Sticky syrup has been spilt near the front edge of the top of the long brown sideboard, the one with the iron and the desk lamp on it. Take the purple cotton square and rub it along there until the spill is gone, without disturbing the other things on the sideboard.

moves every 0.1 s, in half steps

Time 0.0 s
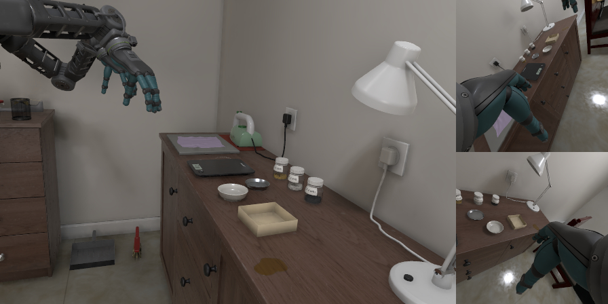C515 R445530472502600501582499443096t515488623i521606624m504606625r487607622e378486406 L396534574500600498405501531096t515512623i521394624m504394625r487393622e317528641

hold
B503500504
B512500513
B524500526
B535500538
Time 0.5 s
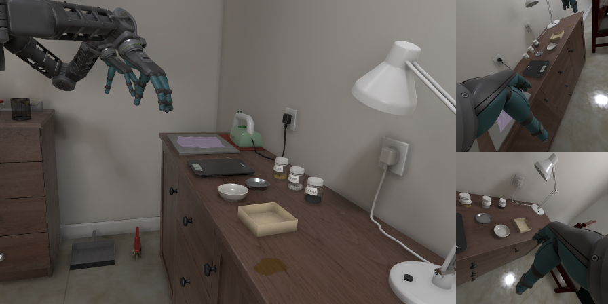C515 R454530482502600501585499448096t515488623i521606624m504606625r487607622e387486411 L399535582501600498403501526096t515512623i521394624m504394625r487393622e317528644

B545498549
B553496558
B559494566
B561491570
B561487572
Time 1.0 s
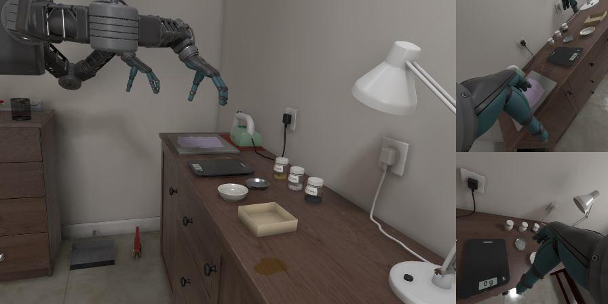C515 R489530530501600502595499469096t515488623i521606624m504606625r487607622e438486443 L412534614501600498400501502096t515512623i521394624m504394625r487393622e317528654

B559484571
B555482568
B548482563
B541482556
B532484546
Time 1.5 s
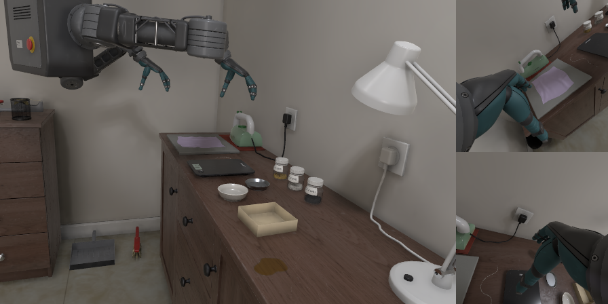C515 R512530577501600502600499493096t515488623i521606624m504606625r487607622e485486483 L418534641502600498402501478096t515512623i521394624m504394625r487393622e315528658

B523487534
B514491522
B506496510
hold
hold
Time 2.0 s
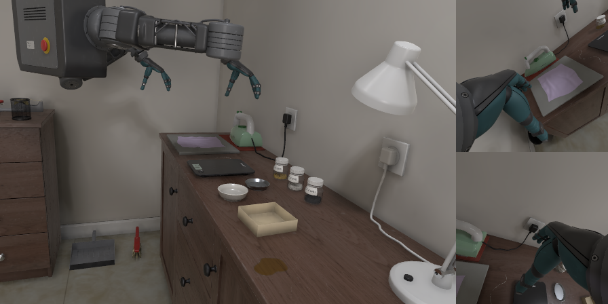C515 R516530587501600502600499498096t515488623i521606624m504606625r487607622e497486496 L418535646502600498404501473096t515512623i521394624m504394625r487393622e315528657

hold
hold
hold
hold
E499500
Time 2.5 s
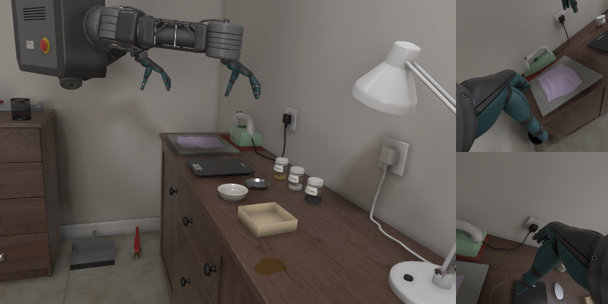C515 R516530587501600502600499498096t515488623i521606624m504606625r487607622e497486496 L418534646502600498404501473096t515512623i521394624m504394625r487393622e315528657

E485501
E458504
E424508
E393511
E372513
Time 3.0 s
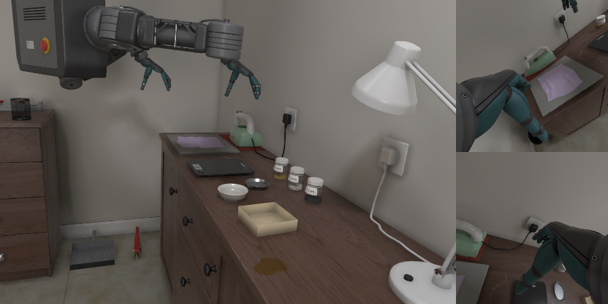C515 R516530587501600502600499498096t515488623i521606624m504606625r487607622e497486496 L418534646502600498404501473096t515512623i521394624m504394625r487393622e315528657

E364513
E372512
E393510
E427507
hold
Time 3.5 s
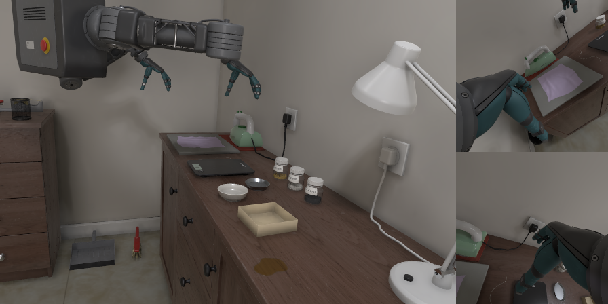C515 R516530587501600502600499498096t515488623i521606624m504606625r487607622e497486496 L418534646502600498404501473096t515512623i521394624m504394625r487393622e315528657

hold
hold
hold
hold
hold
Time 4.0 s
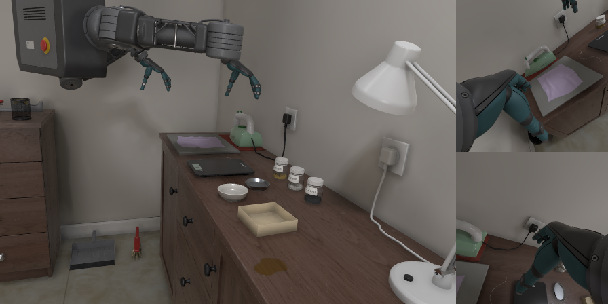C515 R516530587501600502600499498096t515488623i521606624m504606625r487607622e497486496 L418534646502600498404501473096t515512623i521394624m504394625r487393622e315528657

hold
R485514516500498498500
R469530534501494496500
R458540547502484489500
R452544550503476485500
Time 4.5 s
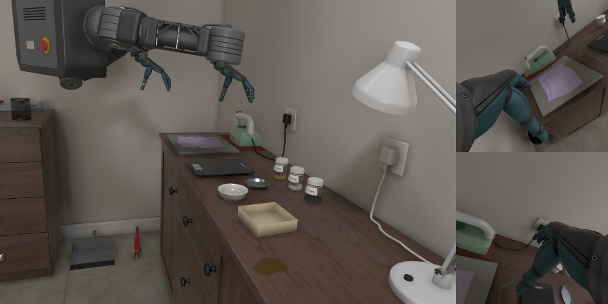C515 R509537595506600503600494507096t515488623i521606624m504606625r487607622e498488501 L418534646502600498404501473096t515512623i521394624m504394625r487393622e315528657

R455542545504470483500
R462536540506470482500
R467530534507470484500
R470528532505468485500
R472530529505468485500e499508504
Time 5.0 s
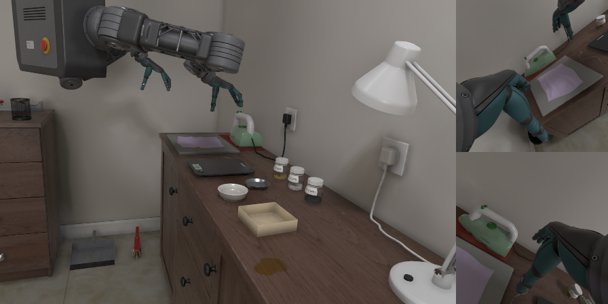C515 R500546606520597511591478535096t515488623i521606624m504606625r487607622e498494506 L418534646502600498404501473096t515512623i521394624m504394625r487393622e315528657

R472528529505468486500
R472528531505468486500
R469532532504468489500
R464538537501468494500
R462548546496470501500
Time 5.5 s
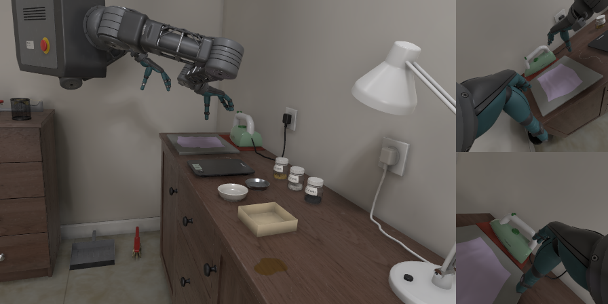C515 R491555615524595520574469560096t515488623i521606624m504606625r487607622e497497508 L418535646502600498404501473096t515512623i521394624m504394625r487393622e315528657

R459558553490482511500
R456564558484496520500e495522581
R458568557479506525500
R463570552479510523500
R467568543484510518500
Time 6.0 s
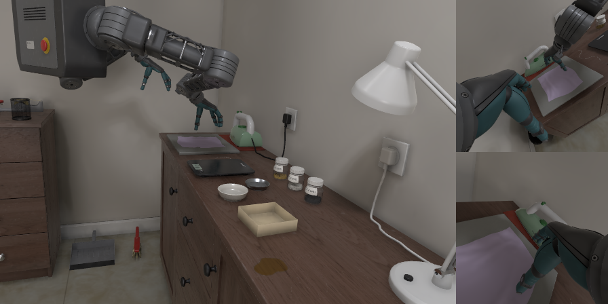C515 R480574629505600504578493563096t515488623i521606624m504606625r487607622e495505528 L418534646502600499404501473096t515512623i521394624m504394625r487393622e315528657

R471560534491508512500
R479548523495506505500
R486536518
R492520510e493504516
R499506502
